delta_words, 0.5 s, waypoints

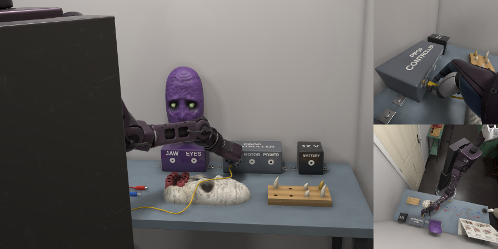R 123 542 1389, 8 83 55, 99 0 -15, 1, tips 13 30 104, 13 48 105, 6 38 53, -9 36 47, -18 35 43. Base. Camera 1390, -1 28 96, 100 5 0

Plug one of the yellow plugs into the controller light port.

R left 2 down 2 near 10 cw 1 open 5t500495500i500504500m500500500r500499500l500500500 B500500500
